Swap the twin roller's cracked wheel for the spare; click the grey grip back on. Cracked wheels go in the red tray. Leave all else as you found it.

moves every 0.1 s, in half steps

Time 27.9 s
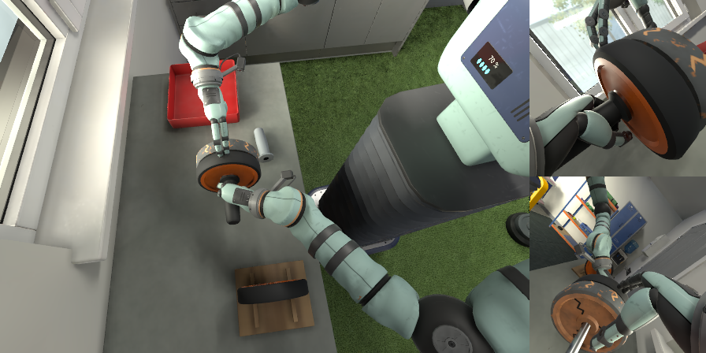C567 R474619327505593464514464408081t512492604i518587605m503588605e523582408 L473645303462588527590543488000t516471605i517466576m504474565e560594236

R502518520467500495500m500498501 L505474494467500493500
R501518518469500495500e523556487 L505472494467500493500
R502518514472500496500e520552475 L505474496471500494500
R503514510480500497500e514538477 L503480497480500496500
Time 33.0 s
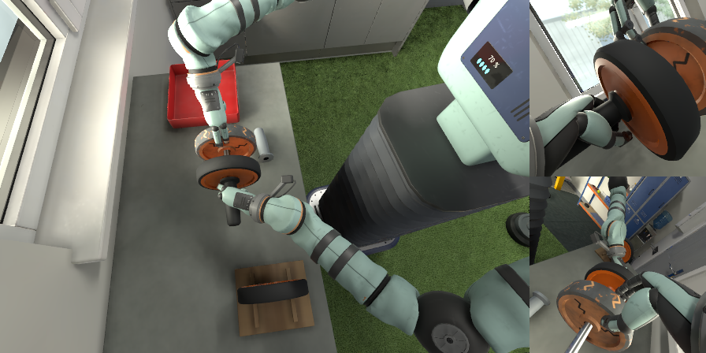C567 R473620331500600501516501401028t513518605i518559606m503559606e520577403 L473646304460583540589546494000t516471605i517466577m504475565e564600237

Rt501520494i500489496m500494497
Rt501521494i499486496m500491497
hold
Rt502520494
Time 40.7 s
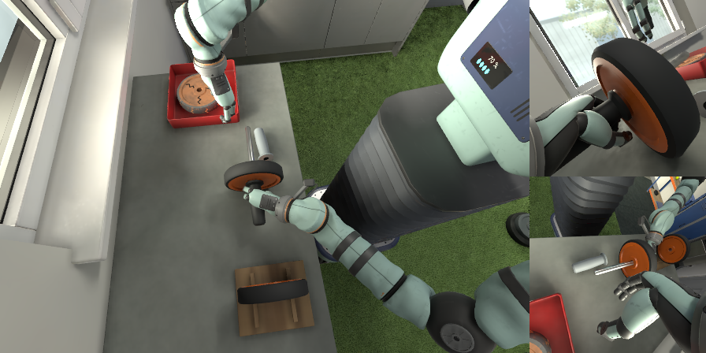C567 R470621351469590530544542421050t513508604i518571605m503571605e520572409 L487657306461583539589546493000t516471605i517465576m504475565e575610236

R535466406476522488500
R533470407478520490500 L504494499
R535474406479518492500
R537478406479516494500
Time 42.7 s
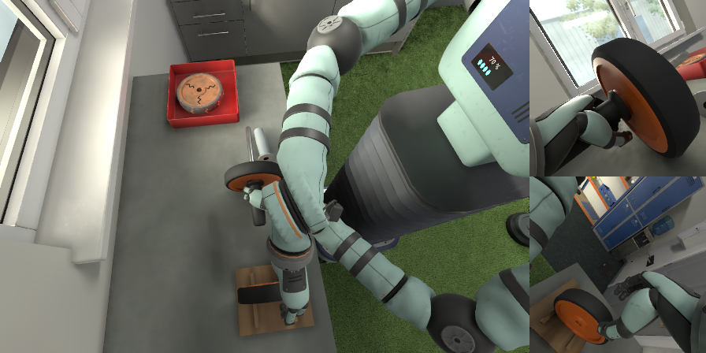C567 R506616249484599498514500401050t513508604i518571605m503571605e528573344 L487657306461583539589546493000t516471605i517465576m504475565e575610236

R508500483499500502500
hold
hold
hold
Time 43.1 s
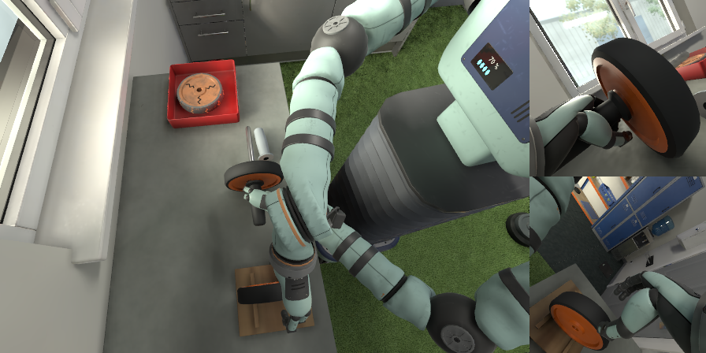C567 R507617247483599498514500401050t513508604i518571605m503571605e529571341 L487657306461583539589546493000t516471605i517465576m504475565e574610236

R503496503
hold
hold
L503496503
hold
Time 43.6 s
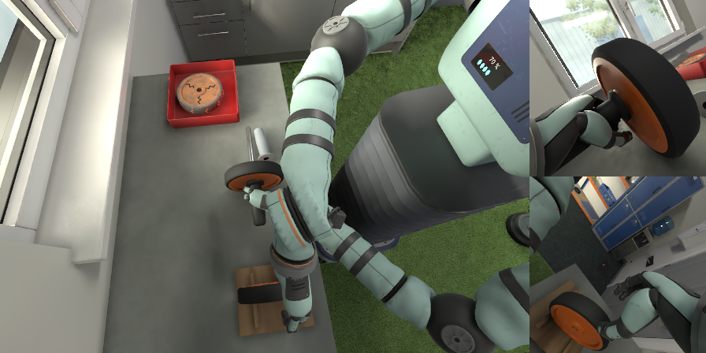C567 R507617247483599498514500401050t513508604i518571605m503571605e529571341 L487657306461583539589546493000t516471605i517465576m504475565e575610236

hold
hold
R501512504e501498498
R499530502501502502500e505500496
R497544503e508504491
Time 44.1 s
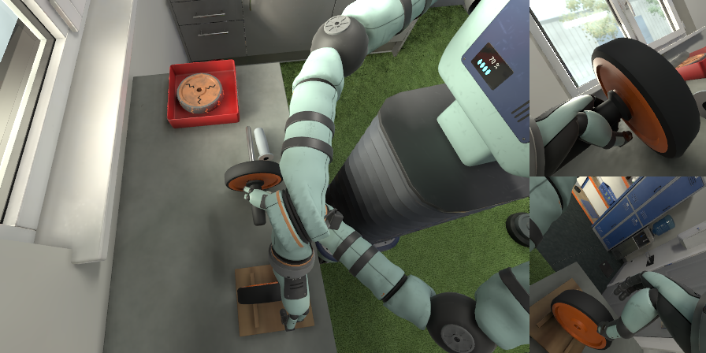C567 R507620247483598498513500401050t513508604i518571605m503571605e529571341 L487657306461583539589546493000t516471605i517465576m504475565e575610237

R495554504498502501500e509508487
R493548504e511510486
R497532503e511506486
R501514502
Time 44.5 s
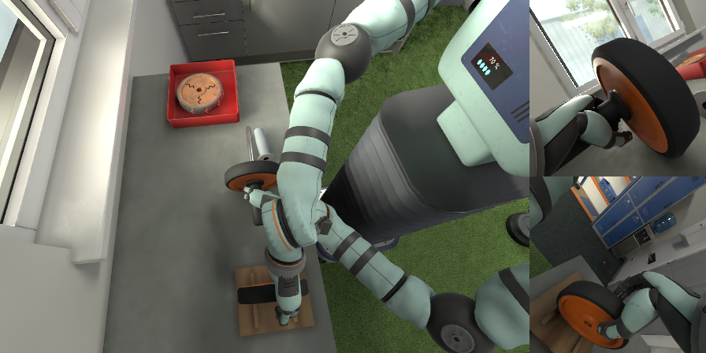C567 R505630247483598498512500401050t513508604i518571605m503571605e531572338 L487657306461583539589546493000t516471605i517465576m504475565e575610237

hold
hold
hold
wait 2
R502496508
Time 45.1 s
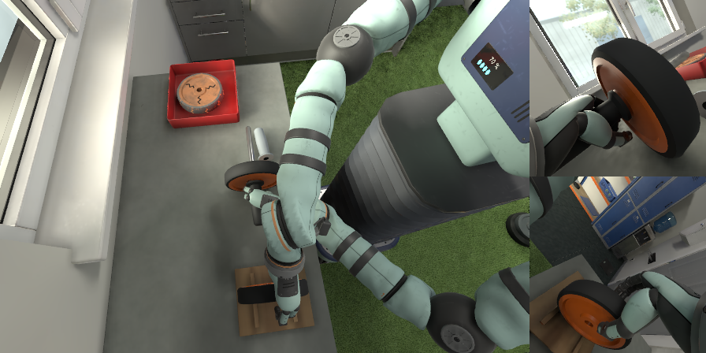C567 R505632247482598498512500401050t513508604i518571605m503571605e532572338 L487657306461583539589546493000t516471605i517465576m504475565e575610237

hold
hold
hold
Rt500506500i500495500m500495500
hold
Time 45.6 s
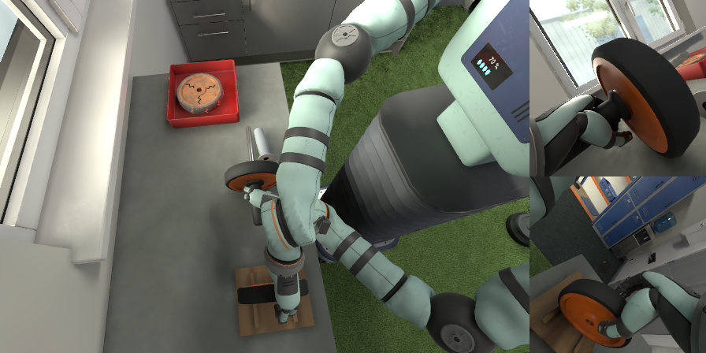C567 R505632247482598498512500401045t513511604i518568605m503568605e531572339 L487657306461583539589546493000t516471605i517465576m504475565e575610237

Ri500495500m500495500
Rt500504500i500495500m500495500
Rt500504500i500495500m500495500
Ri500495500m500495500
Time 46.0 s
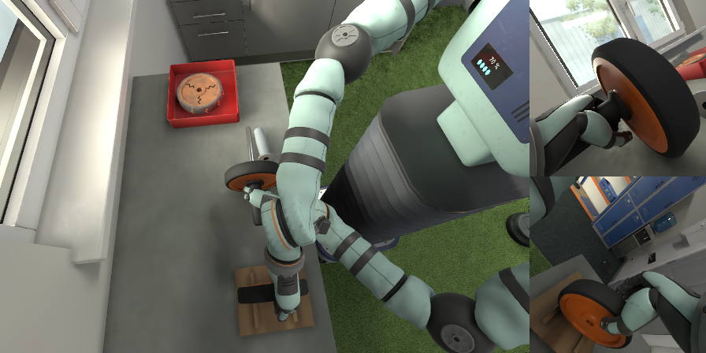C567 R505632247482598498512500401033t513516604i518562605m503562605e531572339 L487657306461583539589546493000t516471605i517465576m504475565e575610237

Rt500503500i500495500m500495500
Rt500503500i500495500m500495500
Rt500499500i500495500m500499500
Rt500506499i500497499m500498499
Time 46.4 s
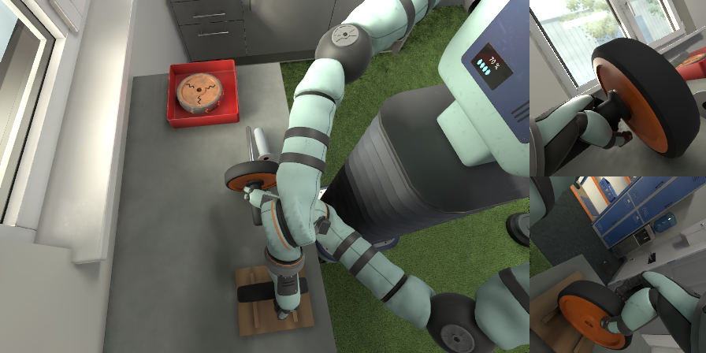C567 R505631247482598497512500401030t513516604i518558606m503559605e531572339 L487657306461583539589546493000t516471605i517465576m504475565e575610237

Rt501514497i500493498m500496498
Rt502522495i499489497m500494498
Rt502520495i499489497
Rt502520495i499487496m501492498
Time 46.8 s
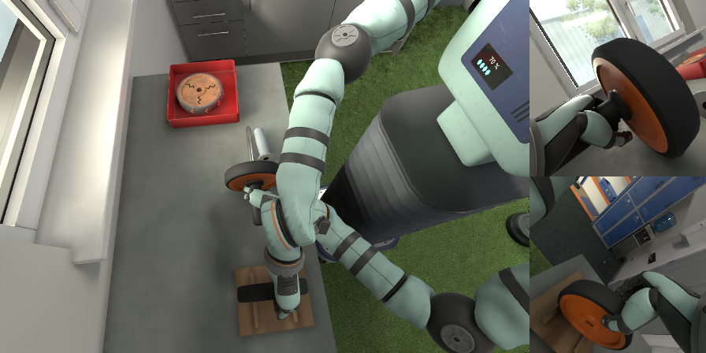C567 R505632247482598498512500401027t513519604i517558605m503558605e531572339 L487657306461583539589546493000t516471605i517465576m504475565e575610237

hold
hold
hold
R503478503 L501492502
R503458503e488466503 L501490502498500501500
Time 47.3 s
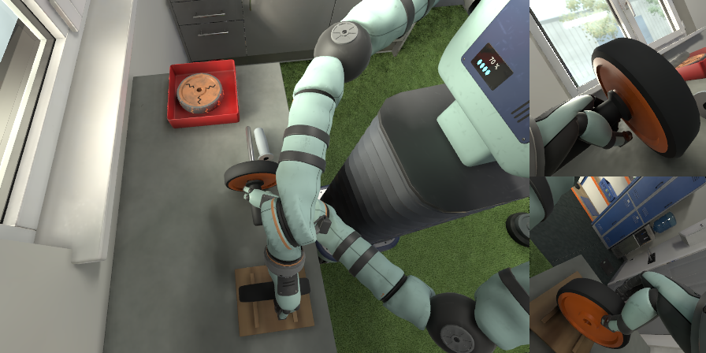C567 R505629247482598498512500401027t513518604i517558605m504558605e530572339 L487657306461583539589546492000t516471605i517465576m504475565e574610236

R501432512e475448514 L501492502
R497412526e465444529
R491412548e458446554
R485420569e455454574
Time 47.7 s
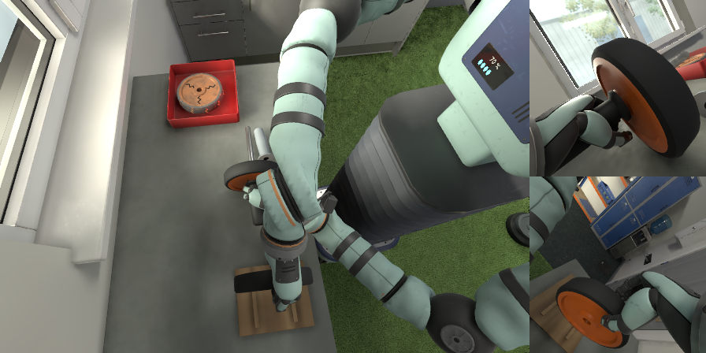C567 R503614252482598498512500401027t513518604i517558605m504558605e523559347 L487657306460583539589546492000t516471605i517465576m504475565e574609237

R480424581502500499500e461464578
R479426583
R480426581
R480428581
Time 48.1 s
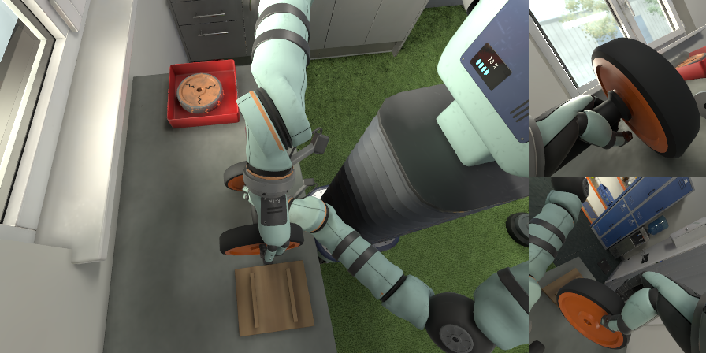C567 R498597272482598498512500401027t513518604i517558605m504558605e516551365 L487657306460583539589546492000t516471605i517465576m504475565e574610236

R479432583
R478440588
R478452594502500499500
R475464599
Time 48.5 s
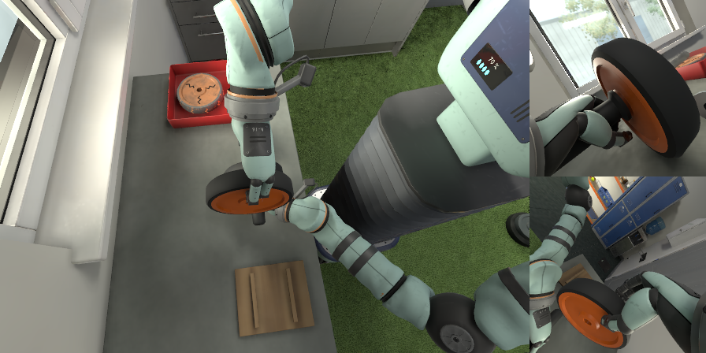C567 R493586291482598498512501401027t513518604i517558605m504558605e514545383 L487657306460583539589546492000t516471605i517465576m504475565e574610236

R474476602e506494584
R474486602502498499500e512496582
R472494604 Le496496501
R474498604
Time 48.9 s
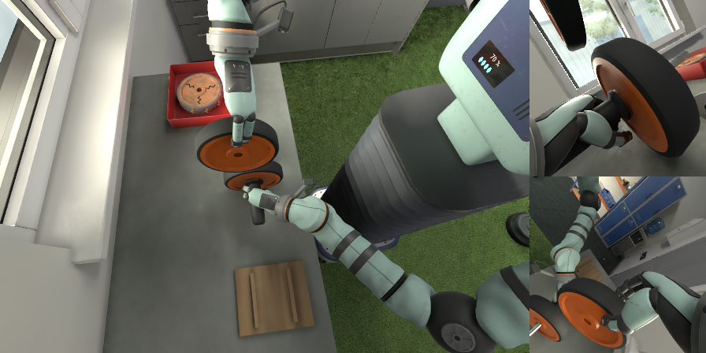C567 R486584313482598499513501401027t513518604i517558605m504558605e516544401 L487657307460583538589546492000t516471605i517465576m504475565e574609237

R474502604504500499500
R472498604
R472500604t500520494i500488497m500493497
R474500604
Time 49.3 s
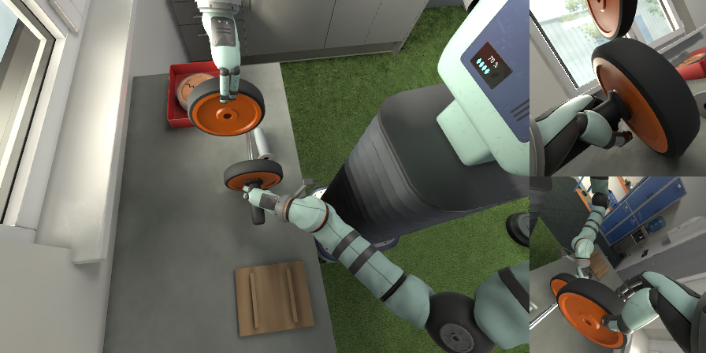C567 R481585333482598500513502401027t513518604i517558605m504558605e522547417 L487657307460583539589546492000t516471605i517465576m504475565e574609236

R474500602e527500550
R473504600502500499500 L502494499
R475520593 L493486498
R478540582 L480478496
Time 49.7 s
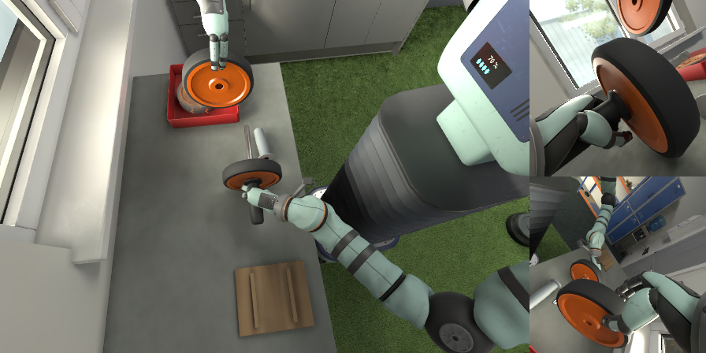C567 R474589357483598500513502401027t512519604i518558605m504559605e528548428 L485656307460583539589546492000t516471605i517465576m504475565e573609236

R487568554502500501500 L469472493
R495588524 L465466494
R501596504 L462464492
R505590494e493542490 L464464492
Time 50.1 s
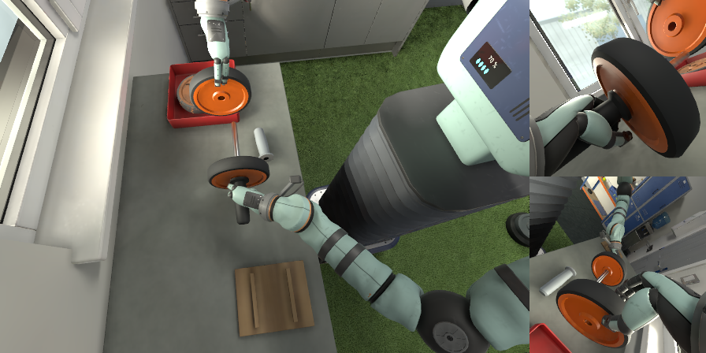C567 R472607363482598501513503401027t512519604i518558605m504559605e530557431 L478651306461583539589546492000t516471605i517465576m504475565e567603237

R506568492 L469468493
R505540494 L477472494
R505516496 L491482497
L499490498
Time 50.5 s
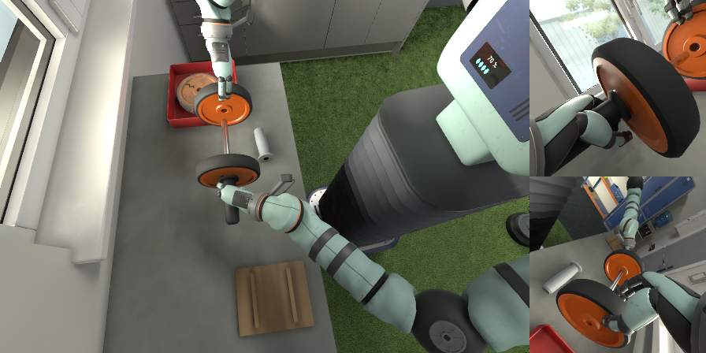C567 R472618362482598501513503401027t512519604i518558605m504559605e530562430 L472646305461583538589546492000t516471605i517465576m504475565e563599238

hold
R504494499
hold
R504496499
R505496496
R505496494t502519495 L505496496
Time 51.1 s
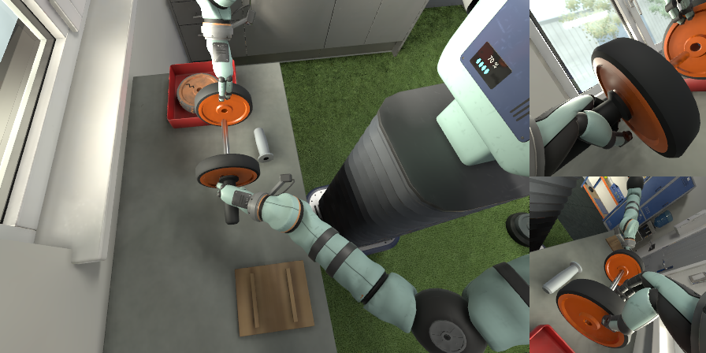C567 R472618362482598501513503401027t512519604i518558605m504559605e530562430 L472646305460583538589546492000t516471605i517465576m504475565e563599238

hold
hold
hold
R504496486502500501500
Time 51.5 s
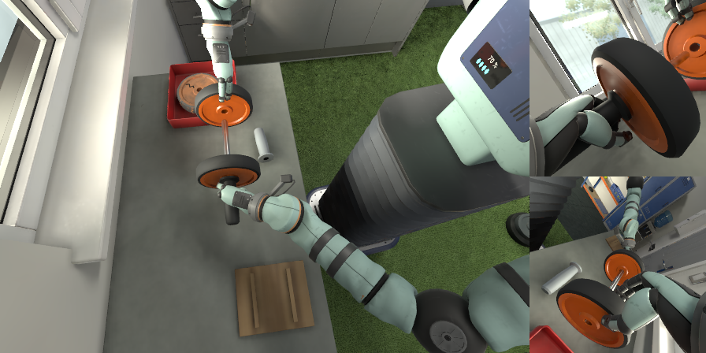C567 R472618361482598501513503401027t513519604i518558605m504558605e530562429 L472646304460583538589546492000t516471605i517465576m504475565e563599238

R505498474504500501500
R503498468504500501500
R503496468
R506496471
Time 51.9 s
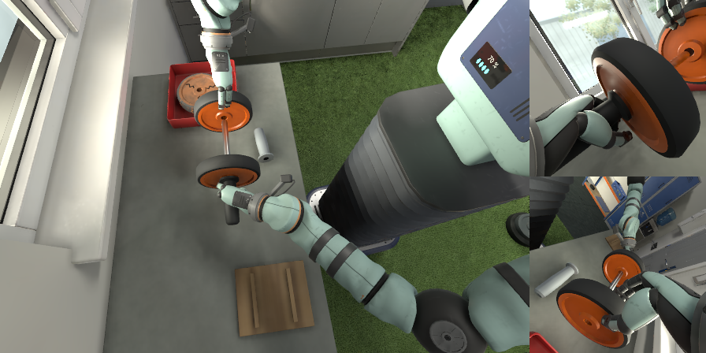C567 R472619355482598504513506401027t513519604i518558605m504558605e527563426 L472646304460583538589546492000t516471605i517465576m504475565e563599238

R508496477
R506494479
R508494477
R508496471
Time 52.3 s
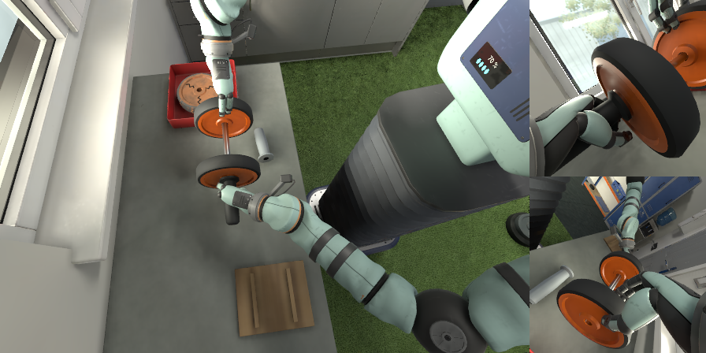C567 R473619351482598504513506401027t513519604i518558605m504558605e525563423 L472646304460583538589546492000t516471605i517465576m504475565e563599238

R508496464
R509496453
R511498445
R512498442
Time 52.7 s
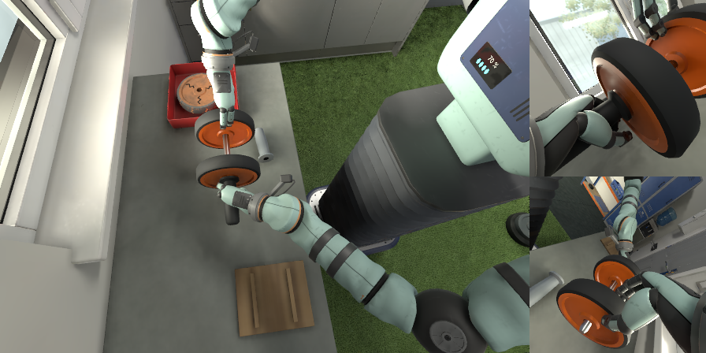C567 R474619341482598504513506401027t513519604i518558605m504558605e522564418 L472646304460583538589546492000t516471605i517465576m504475565e563599238

R513496444
R511496451e483496463
R508496464
R507494481
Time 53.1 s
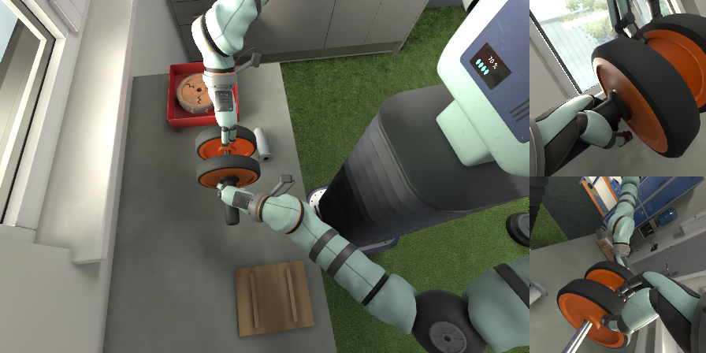C567 R475620331482598504513506401027t513519604i518558605m504558605e519563411 L472646304460583538589546492000t516471605i517465576m504475565e563599238

R505496494
hold
hold
hold
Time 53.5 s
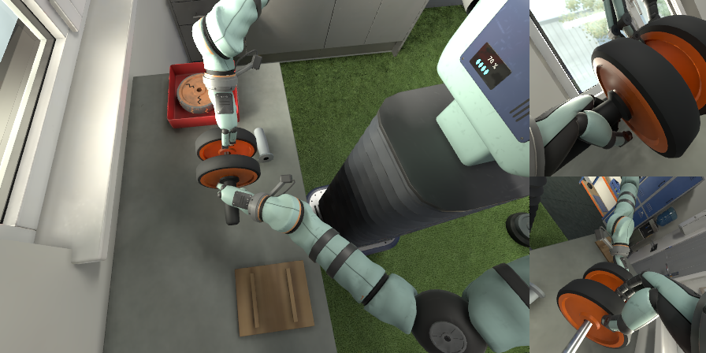C567 R476620330482598503513506401027t513519604i518558605m504558605e519564410 L472646304460583538589546492000t516471605i517465576m504475565e563599238

hold
Rt501510498i500494499m500496499
Rt501500500i500499500m500499500
Rt500499500i500501500m500501500
Rt500499500i500502500m500502500
Rt499499500i500502500m500503500
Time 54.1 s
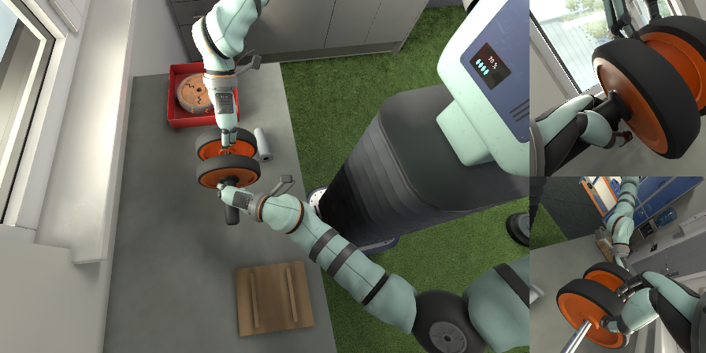C567 R476620330482598503513506401031t513516604i518560606m504560606e519564410 L472646304460583538589546492000t516471605i517465576m504475565e563599238

Rt500498500i500503500m500503500
Rt500492500i500508500m500508500
Rt500490500i500511500m500511500
L504492499
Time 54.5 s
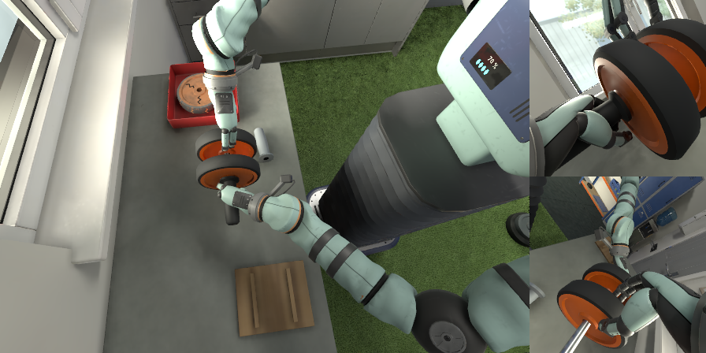C567 R476620330482598503513506401045t513510605i518568606m504568606e519564410 L472646304460584538589546492000t516471605i517465576m504475565e563599238

hold
hold
hold
R504488499
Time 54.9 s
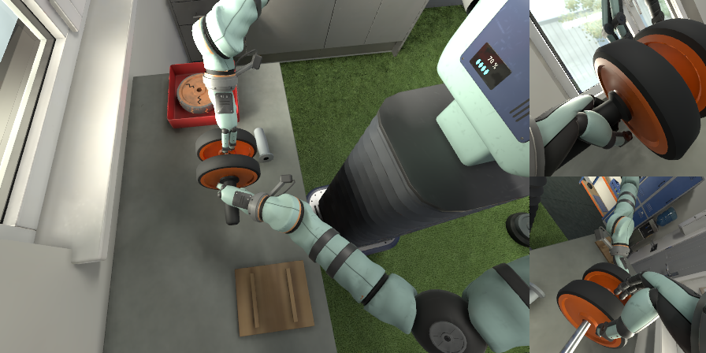C567 R476620330482598503513506401054t513506605i518572606m504573606e519564410 L472646304460584538589546492000t516471605i517465576m504475565e563599238

R504474499
R504458499
R504442501502502499500
R509448508500508500500
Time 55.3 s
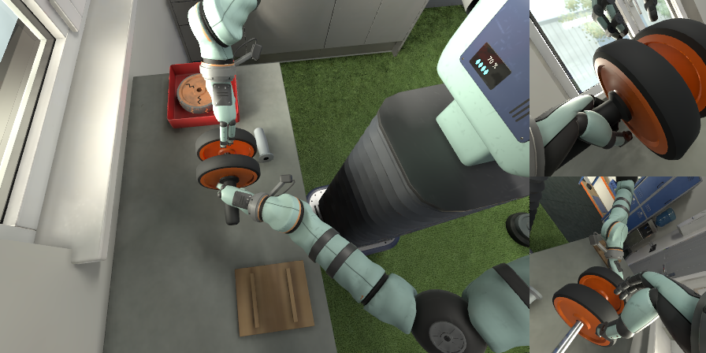C567 R476614330482598504513506401054t513506605i518572606m504573606e519559411 L472646304460584538589546492000t516471605i517465576m504475565e563599238

R518468520498520499500
R524486532496530495500
R528496538494534495500
R528502538495534497500
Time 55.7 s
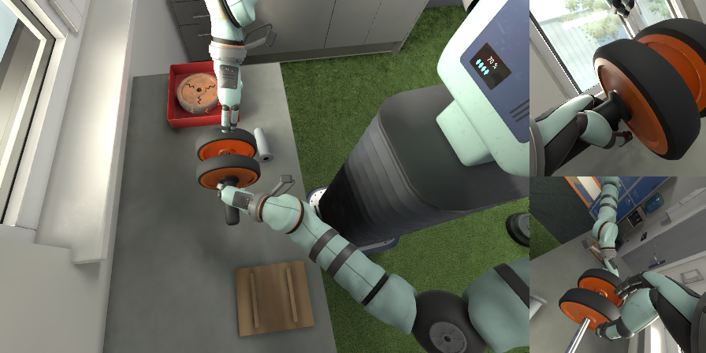C567 R480608336485599505493503400054t513506605i518572606m504573606e523555420 L472646304460584538589546492000t516471605i517465576m504475565e563599238

R528504538496534495500
R527502536496534495500
R527502536494534495500
R529502535494534495500
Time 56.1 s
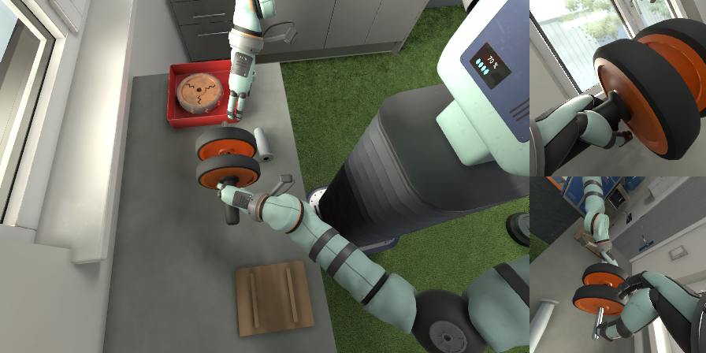C567 R485609344489599504467501406054t513506605i518572606m504573606e529552429 L472646304460584538589546492000t516471605i517465576m504475565e563599238

R529502535494534495500
R529504535495534497500
R529506533497534497500
R525512528496534495500
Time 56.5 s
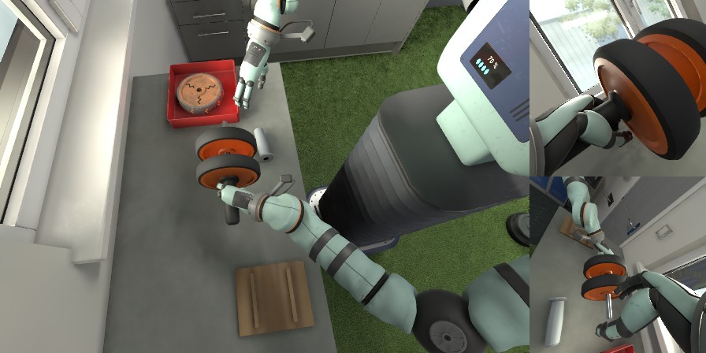C567 R490611351492600503447498415054t513506605i518572606m504573606e535550436 L472646304460584538589546492000t516471605i517465576m504475565e563599238

R521524521496534495500
R517538514494536495500
R513550502494536495500
R511562495497534497500
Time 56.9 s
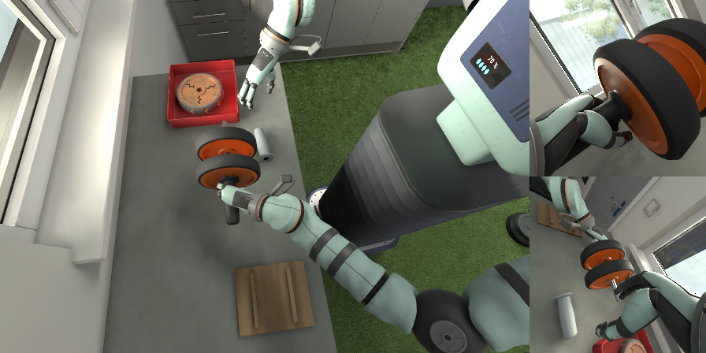C567 R494618356497600501426498433054t513506605i518572606m504573606e537556438 L472646304460584538589546492000t516471605i517465576m504475565e563599238

R507572489497534497500
R504576486495534497500e484564473
R506578484495534497500
R506578484495534497500
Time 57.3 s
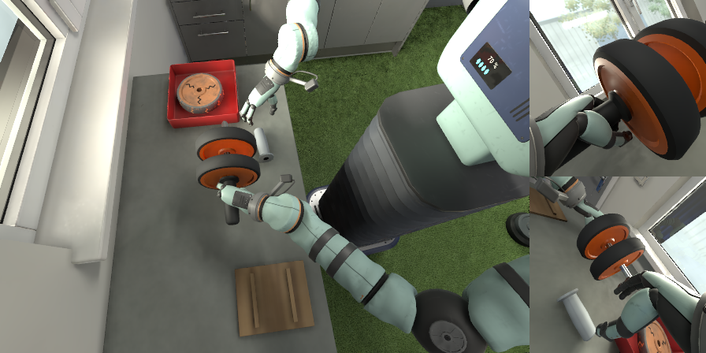C567 R495637353500600498410499457054t513506605i518572606m504573606e534570433 L472646304460584538589546492000t516471605i517465576m504475565e563599238

R506576484495534497500
R505562488497528497500
R503542491498520499500
R503522495498512501500
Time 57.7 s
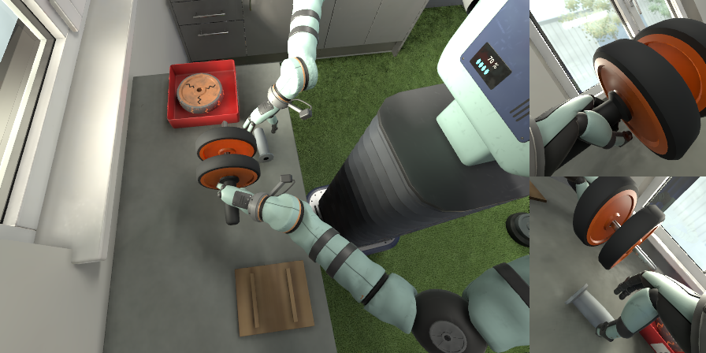C567 R495651350502600495403500476054t513506605i518572606m504573606e534583427 L472646304460584538589546492000t516471605i517465576m504475565e563599238

hold
R504498499
hold
hold
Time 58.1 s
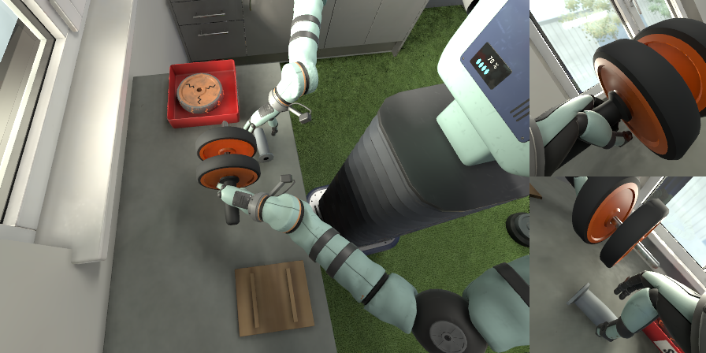C567 R495652350501600494402500478054t513506605i518572606m504573606e534584427 L472646304460584538589546492000t516471605i517465576m504475565e563599238

R504510499
R504526499500498500500
R504538499
R502542499e503520489
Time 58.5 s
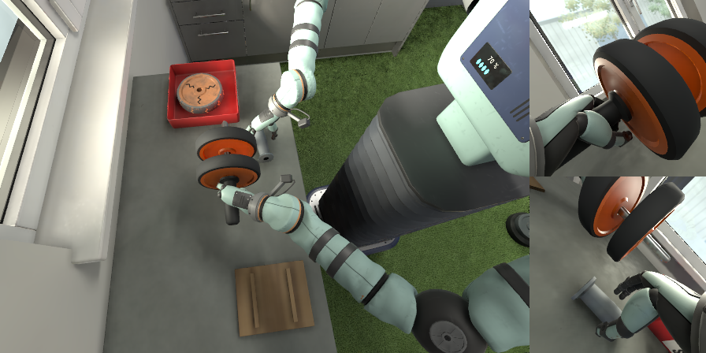C567 R495659350502600494403500477054t513506605i518572606m504573606e535587426 L472646304460584538589546492000t516471605i517465576m504475565e563599238

R504536499498500501500e502516487
R504528499e503516491
R504514499500500500500
R502502499
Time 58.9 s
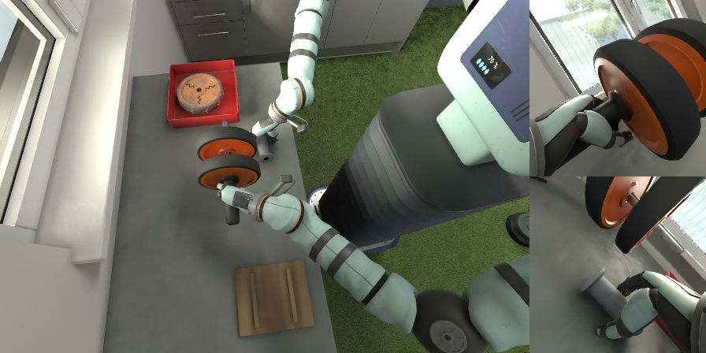C567 R496665350502600494403500477054t513506605i518572606m504573606e536591424 L472646304460584538589546492000t516471605i517465577m504475565e563599238

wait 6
R502496499
hold
hold
Rt500503500i500498500m500497500
Rt500506500i500496500m500495500
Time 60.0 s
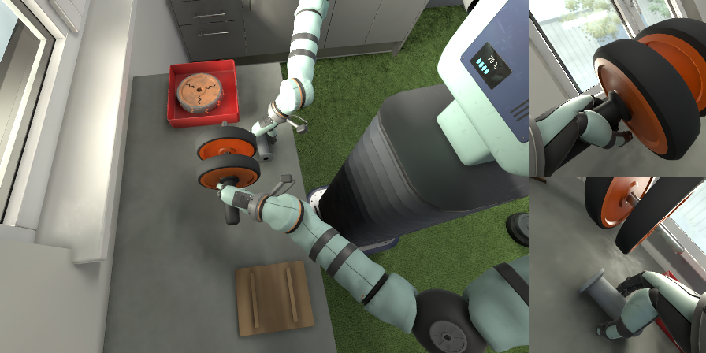C567 R495665350502600494403500477051t513507605i518571606m504571606e536590424 L472646304460584538589546492000t516471605i517465577m504475565e563599238

Ri500496500m500495500
Rt500505500i500496500m500495500
Rt500504500i500495500m500495500
Rt499504500i500495500m500494500
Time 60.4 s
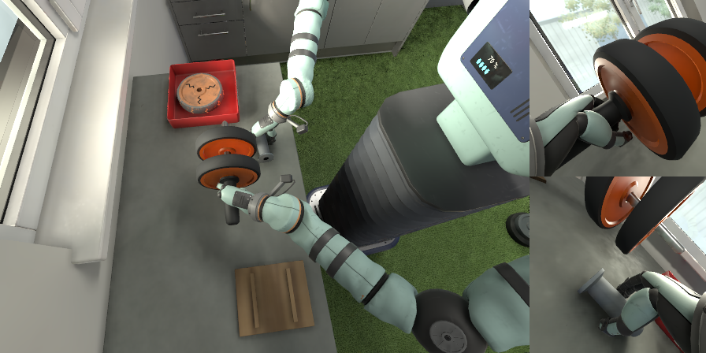C567 R495665350502600494403500477041t513513605i518566606m504565606e536590424 L472646304460584538589546492000t516471605i517465577m504475565e563599238

Rt499504500i500495500m500494500
Rt500504500i500494500m500494500
Rt500504500i500494500m500494500
Rt500504500i500494500m500494500
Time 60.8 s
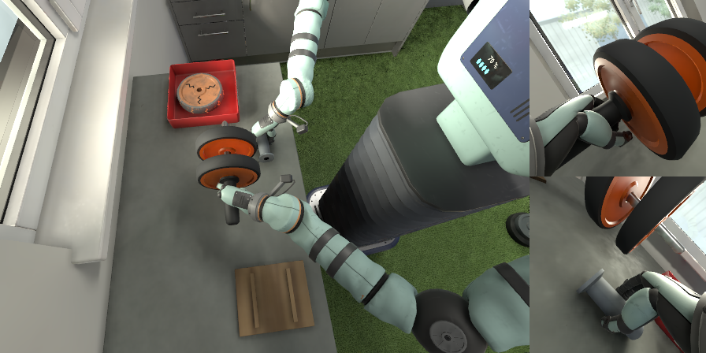C567 R495665350502600494403500477029t513517605i518559606m504558606e536590424 L472646304460584538589546492000t516471605i517465577m504475565e563599238

Rt500505500i500494500m500494500
Rt500502499i500498499m500498499
Rt502519495i499488496m500494497
Rt504536485i499478491m500489494
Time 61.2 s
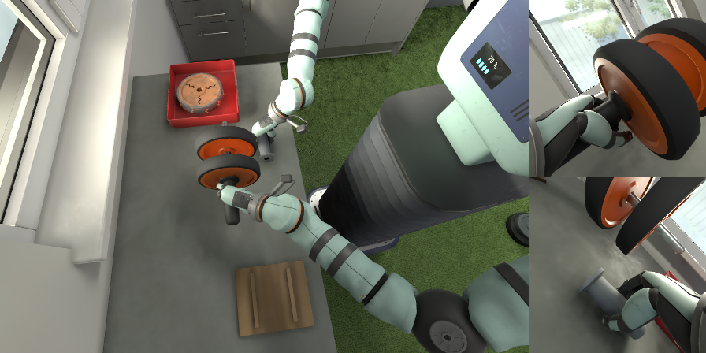C567 R495665350502600494403500477018t513523604i518553604m504553605e536590424 L472646304460584538589546492000t516471605i517465577m504475565e563599238

Rt506544476i499472486m500485493
Rt505538478
Rt504526485i498477487m501490496
Rt504519490i499477488m501494498
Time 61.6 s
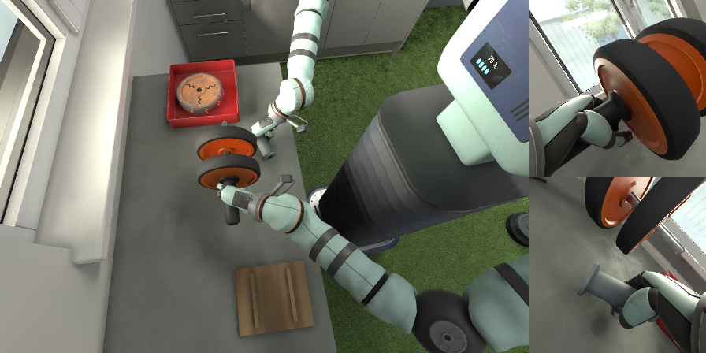C567 R495665350502600494403500477000t513540598i518545601m504542600e536590424 L472646304460584538589546492000t516471605i517465577m504475565e563599238

Rt505520489m500493498
R502492499t505523486i498476487m500493497
R502480499t505526484i498475486m500493497
R502464501
